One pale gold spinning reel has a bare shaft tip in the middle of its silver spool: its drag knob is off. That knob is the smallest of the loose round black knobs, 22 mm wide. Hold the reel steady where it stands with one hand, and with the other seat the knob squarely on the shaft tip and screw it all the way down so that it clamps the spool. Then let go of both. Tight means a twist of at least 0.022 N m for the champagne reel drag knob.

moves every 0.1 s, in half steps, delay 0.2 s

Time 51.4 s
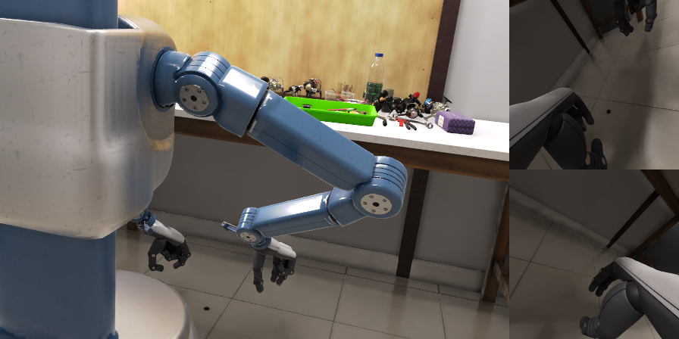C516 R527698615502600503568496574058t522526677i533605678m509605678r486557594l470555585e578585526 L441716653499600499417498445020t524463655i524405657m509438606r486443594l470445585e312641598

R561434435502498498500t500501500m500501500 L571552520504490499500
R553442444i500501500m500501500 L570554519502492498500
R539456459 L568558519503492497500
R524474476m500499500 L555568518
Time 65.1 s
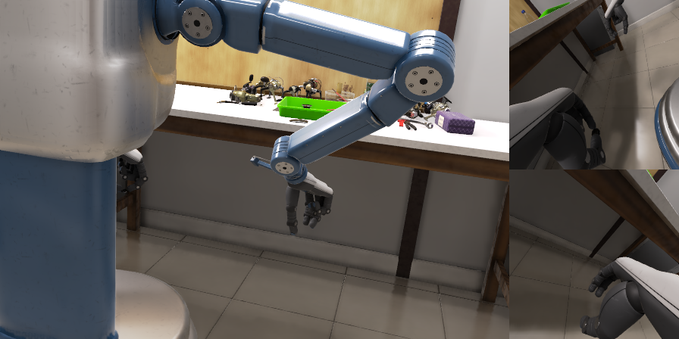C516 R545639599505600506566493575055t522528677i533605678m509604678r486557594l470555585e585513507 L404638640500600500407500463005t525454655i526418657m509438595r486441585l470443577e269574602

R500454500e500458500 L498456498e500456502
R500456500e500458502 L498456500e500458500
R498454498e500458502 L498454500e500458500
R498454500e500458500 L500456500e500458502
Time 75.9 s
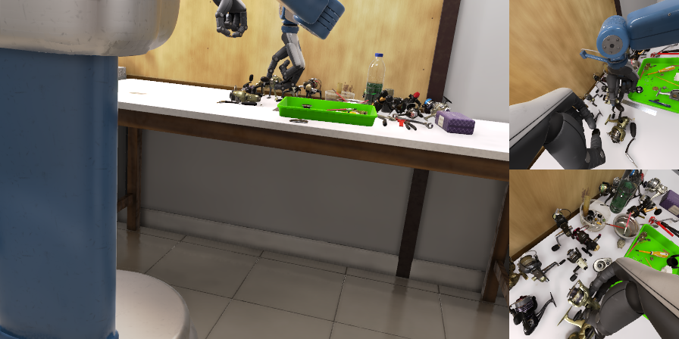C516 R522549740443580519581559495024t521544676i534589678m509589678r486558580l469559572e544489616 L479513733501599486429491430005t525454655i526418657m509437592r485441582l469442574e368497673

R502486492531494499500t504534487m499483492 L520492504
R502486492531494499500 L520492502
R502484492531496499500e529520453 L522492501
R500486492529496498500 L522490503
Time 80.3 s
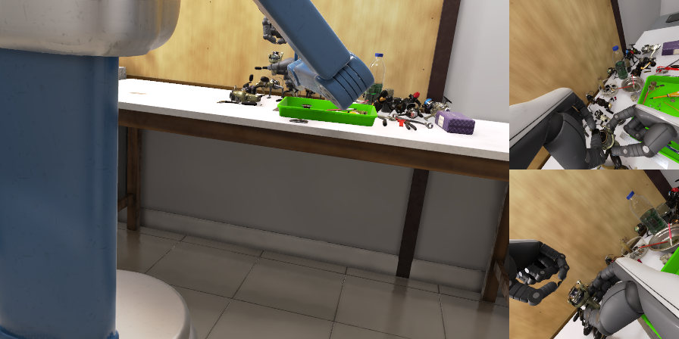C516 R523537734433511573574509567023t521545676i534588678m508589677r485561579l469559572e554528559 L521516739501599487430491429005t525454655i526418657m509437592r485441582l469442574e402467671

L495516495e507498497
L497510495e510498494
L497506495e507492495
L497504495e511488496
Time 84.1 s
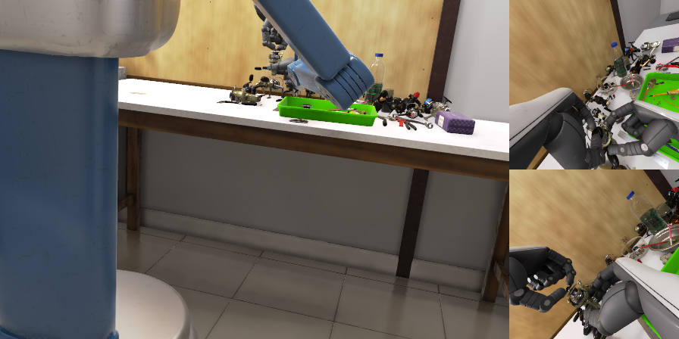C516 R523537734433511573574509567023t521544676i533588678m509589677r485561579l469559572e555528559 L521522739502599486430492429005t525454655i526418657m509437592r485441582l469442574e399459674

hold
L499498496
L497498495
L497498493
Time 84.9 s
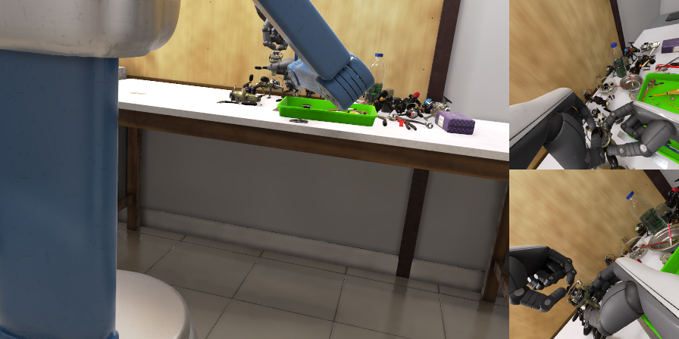C516 R523537734433511573574509567023t521544676i533588678m509589677r485561579l469559572e555528558 L522522738502599487430492429005t525454655i526418657m509437592r485441582l469442574e399459674

L495498497
L494500499
hold
L498500500
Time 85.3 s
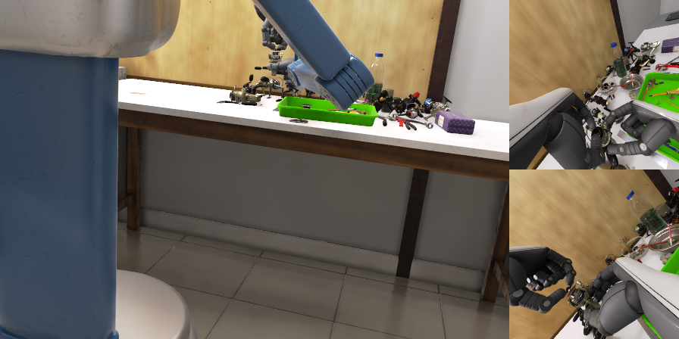C516 R523537734433511573574509567023t520544676i533588678m509589677r485561579l469559572e555528558 L521522738502599487430492429005t525454655i526418657m509437592r485441582l469442574e398459674

hold
L498500498
hold
hold
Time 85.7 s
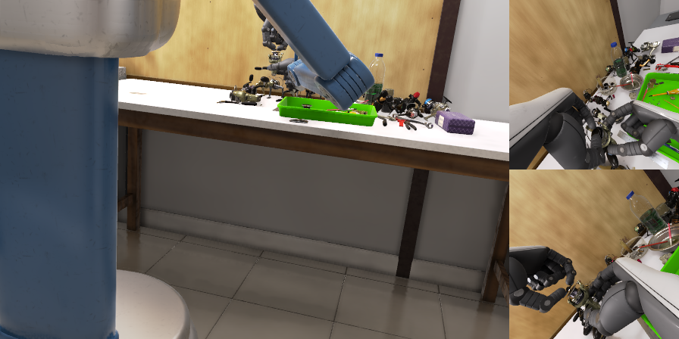C516 R523537734433511573574509567023t521544676i533588678m509588677r485561579l469559572e555528558 L521522738502599486430492429005t525454655i526418657m509437592r485441582l469442574e399459674

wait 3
L495498497
L495496497
L496496499
L496496499
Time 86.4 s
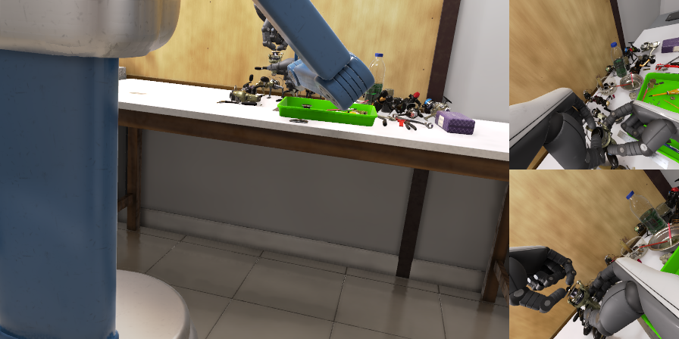C516 R523537734433511573574509567023t521544676i533588678m509588677r485561579l469559572e555528558 L521522738502599487430492429005t525454655i526418657m509437592r485441582l469442574e398459674

hold
L497498497
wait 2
L497498495
hold
L495498497
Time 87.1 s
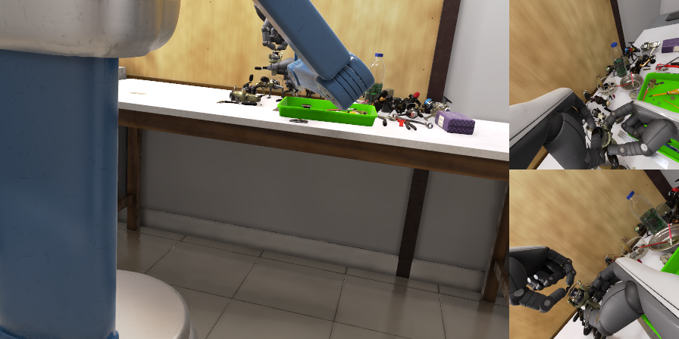C516 R523537734433511573574509567023t521544676i533588678m509588677r485561579l469559572e555528559 L521522739502599487430492429005t525454655i526418657m509437592r485441582l469442574e399459674

hold
L494498499
hold
L496498499
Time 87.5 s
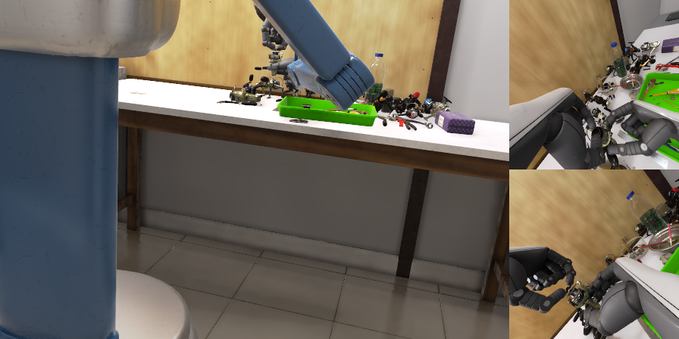C516 R523537734433511573574509567023t521544676i533588678m509588677r485561579l469559572e555528558 L521522738502599487430492429005t525454655i526418657m509437592r485441582l469442574e398459674

hold
L498498498
hold
L498498498
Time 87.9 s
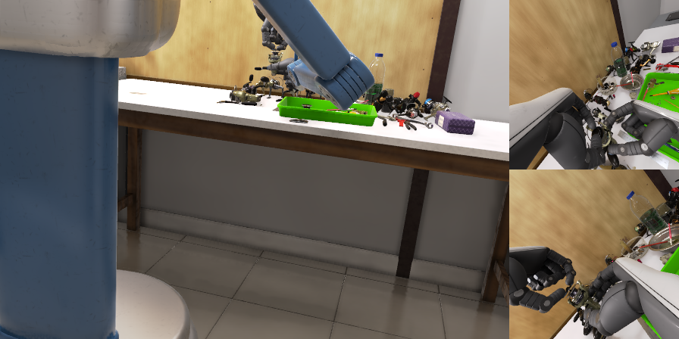C516 R523537734433511573574509567023t521544676i533588678m509588677r485561579l469559572e555528559 L521522739502599486430492429005t525454655i526418657m509437592r485441582l469442574e398459674

hold
L497498495
L497498495
L497498495
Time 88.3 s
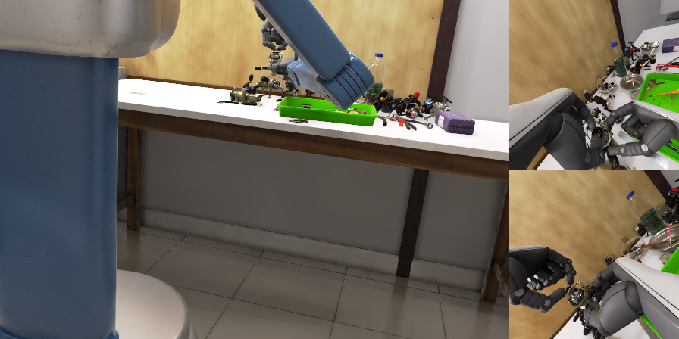C516 R523537734433511573574509567023t521544676i533588678m509588677r485561579l469559572e555528559 L521522739502599486430492429005t525454655i526418657m509437592r485441582l469442574e399459674

L497498495
L495498495
hold
hold
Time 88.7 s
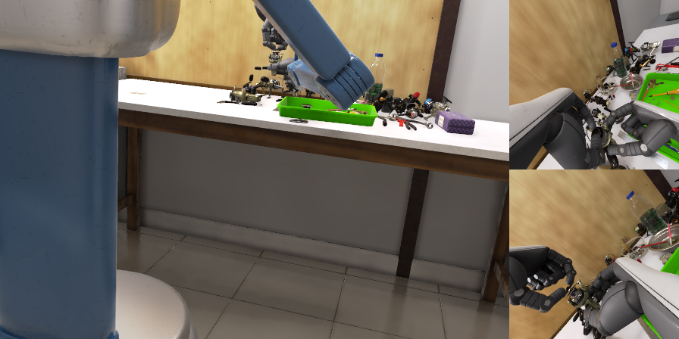C516 R523537734433511573574509567023t521544676i533588678m509588677r485561579l469559572e555528558 L521522738502599487430492429005t525454655i526418657m509437592r485441582l469442574e399459674

L496500499
hold
L497502497
hold
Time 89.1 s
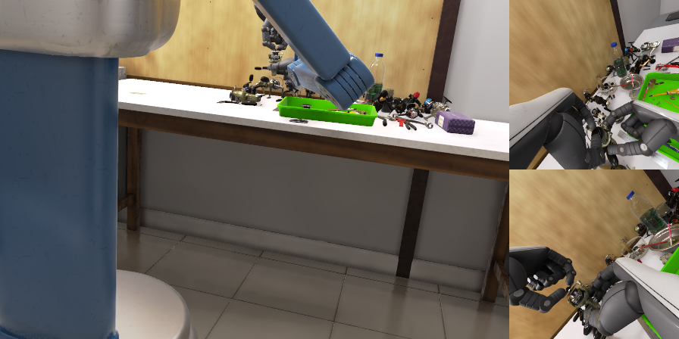C516 R523537734433511573574509567023t521544676i533588678m509588677r485561579l469559572e555528558 L521522738502599487430492429005t525454655i526418657m509437592r485441582l469442574e398459674

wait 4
Rt507532489 L497498497
hold
L497496497
hold
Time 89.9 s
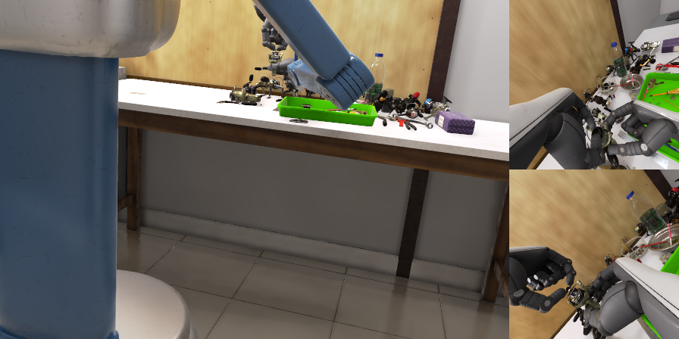C516 R523537734433511573574509567023t521544676i533588678m509588677r485561579l469559572e555528559 L521522739502599487430492429005t525454655i526418657m509437592r485441582l469442574e398459674

hold
L496498499
hold
hold
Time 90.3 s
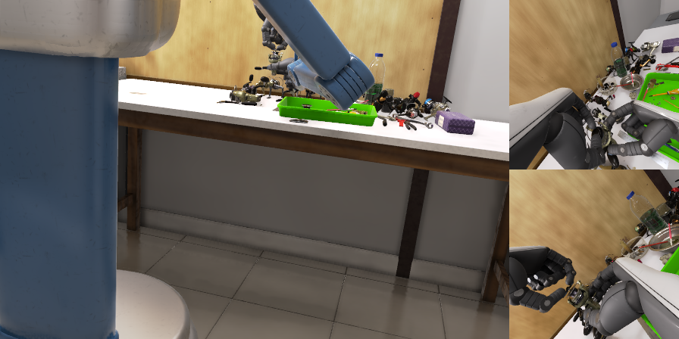C516 R523537734433511573574509567023t521544676i533588678m509588677r485561579l469559572e555528559 L521522739502599487430492429005t525454655i526418657m509437592r485441582l469442574e398459674

hold
L497496497
L497494497
hold
L497494497
Lt501496498i500503498r500499500
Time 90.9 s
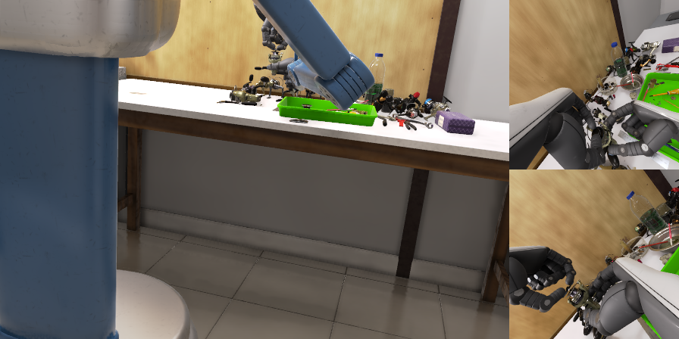C516 R523537734433511573574509567023t522544676i533588678m509588677r485561579l469559572e555528559 L521522739502599486430492429005t525454655i526418657m509437592r485441582l469442574e399459674

Lt501497499m500500501r500500501l501500501
Lt501496499m500500503r500500502l501500502
Lr500501503l501501503
Li500502499m500500503
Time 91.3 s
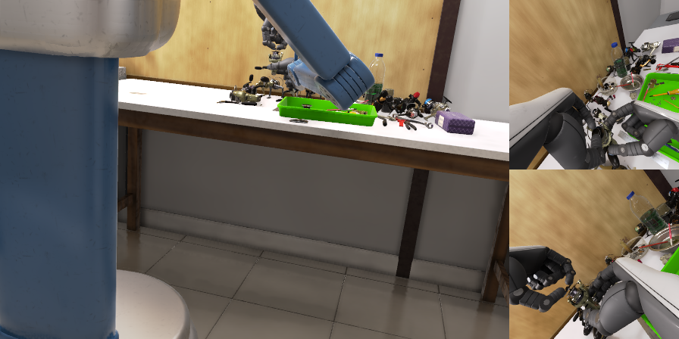C516 R523537734433511573574509567023t522544676i533588678m509588677r485561579l469559572e555528559 L521522739502599487430492429005t525454655i526418657m509437592r485440582l469442574e399459674

Rt504533489
hold
hold
hold
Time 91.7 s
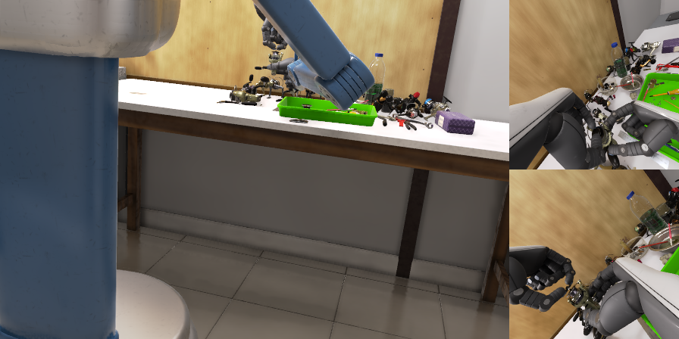C516 R523537734433511573574509567023t522544676i533588678m509588677r485561579l469559572e555528559 L521521739502599487430492429005t526453655i525417657m510437596r486441585l469443577e399459674

L496496499
hold
L497498497
hold
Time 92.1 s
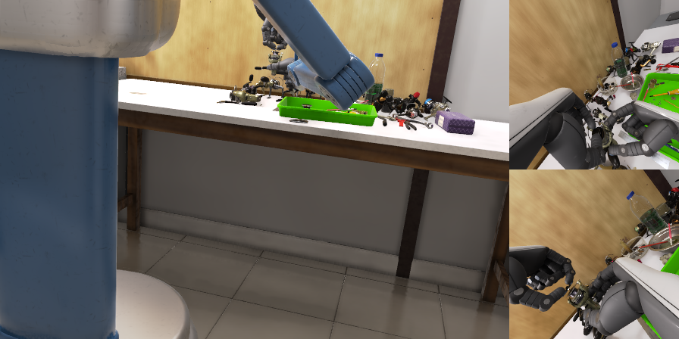C516 R523537734433511573574509567023t521543676i533588678m509588677r485561579l469559572e555528559 L521521739502599487430492429005t526453655i525417657m510437596r486441585l469443577e399459674

L497498497
L497498497
hold
Lt499497499i501503499r500500501l501500501
hold
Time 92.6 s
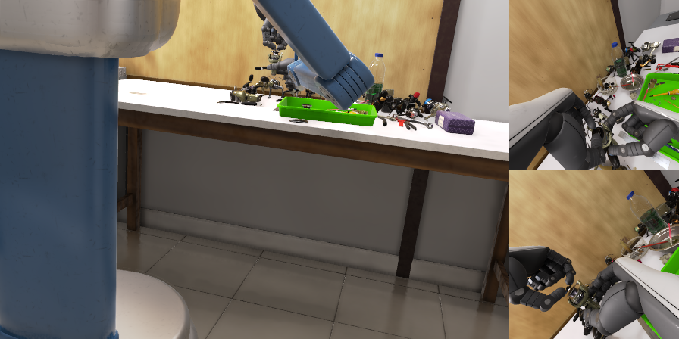C516 R523537734433511573574509567023t521543676i533588678m509588677r485561579l469559572e555528559 L521522739502599486430492429005t526453655i525417657m510437596r486441585l469443577e399459674

hold
hold
hold
hold
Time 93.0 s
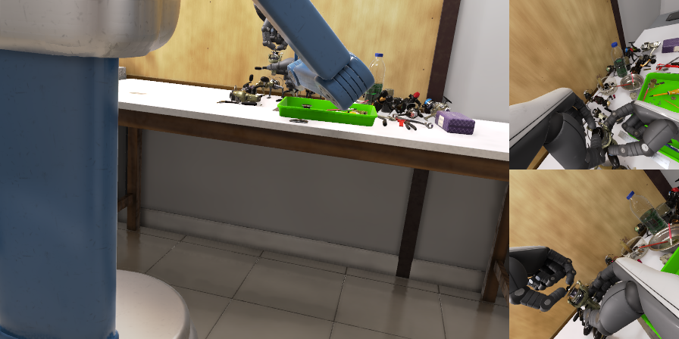C516 R523537734433511573574509567023t521543676i533588678m509588677r485561579l469559572e555528559 L521522739502599487430492429005t525453656i526417657m510437596r486441586l470443578e399459674

L496498499
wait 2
L498496498
L499496496
hold
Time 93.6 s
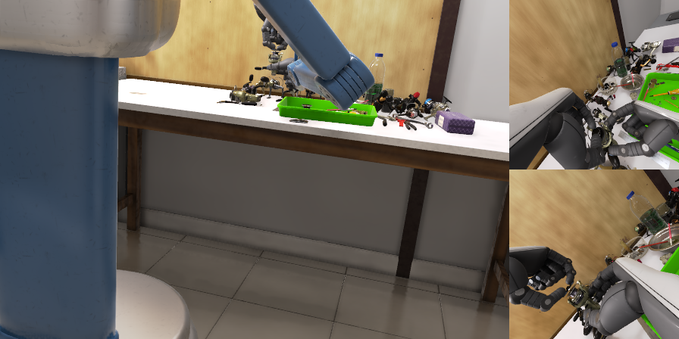C516 R523537734433511573574509567023t521543676i533588678m509588677r485561579l469559572e555528559 L521522739502599486430492429005t525453656i526417657m510437596r486441586l470443578e399459674

hold
L495498497
hold
L495498497
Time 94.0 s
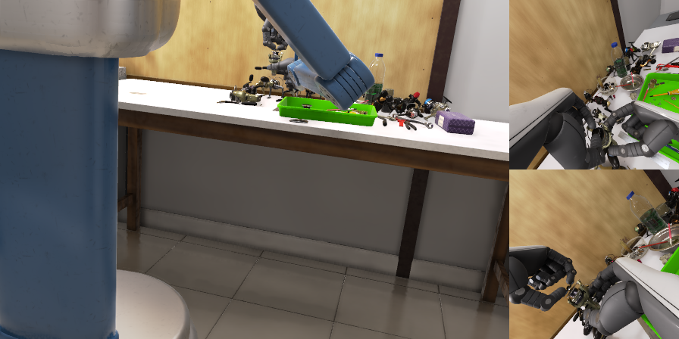C516 R523537734433511573574509567023t521543676i533588678m509588677r485561579l469559572e555528558 L521522739502599487430492429005t524453656i526417657m510437596r486441586l470443578e399459674

L495496495
L495496497
hold
L498498498
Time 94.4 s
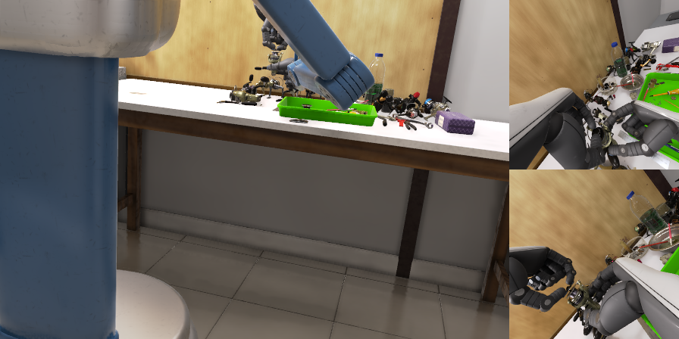C516 R523537734433511573574509567023t521543676i533587678m509588677r485561579l469559572e555528558 L521522739502599487430492429005t524453656i526417657m510437596r486441586l470443578e399459674

L498500498
hold
L497500497
hold
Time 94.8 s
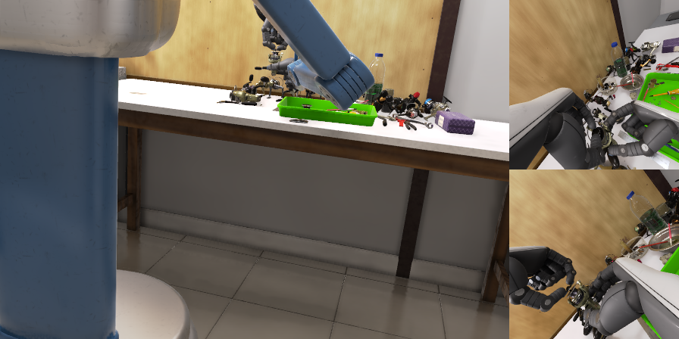C516 R523537734433511573574509567023t521543676i533587678m509588677r485561579l469559572e555528559 L521522739502599486430492429005t524453656i526417657m510437596r486441586l470443578e399459674

hold
Lt501497498i500504498r500500499l500500499
Lt501496498m500500499r500500498
Li500505498m500500498l500499498
Lm500500497r500499497l501499498
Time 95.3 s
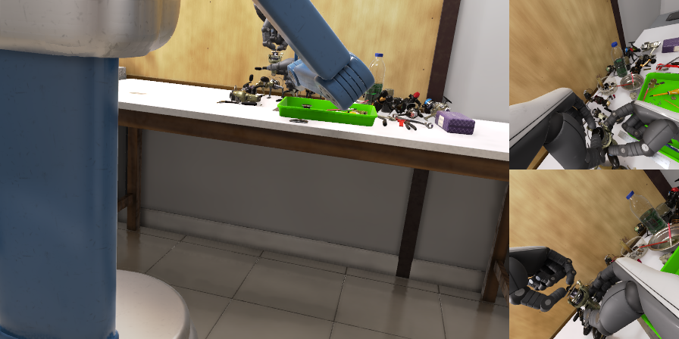C516 R523537734433511573574509567023t521543676i533587678m509588677r485561579l469559572e555528559 L521522739502599486430492429005t524453655i526417657m510437596r486441586l469443578e399459674

Lm500500497l501499498
Lr500499498
hold
hold
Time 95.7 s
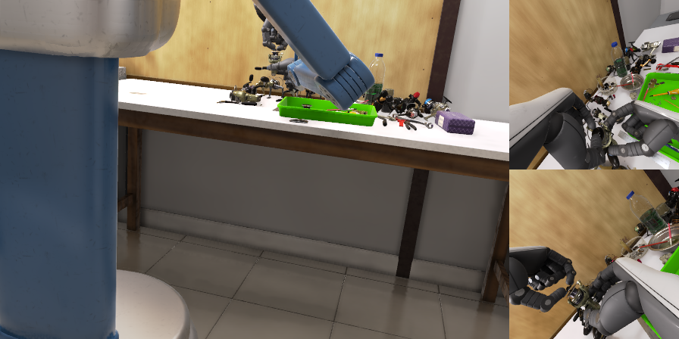C516 R523537734433511573574509567023t521543676i533587678m509588677r485561579l469559572e555528559 L521522739502599486430492429005t525454655i525418657m510437593r486440583l469442575e399459674

L495498497
L495496497
hold
L497496495i501504498
Lt500497499i500503499m500500501r500500501l500500501
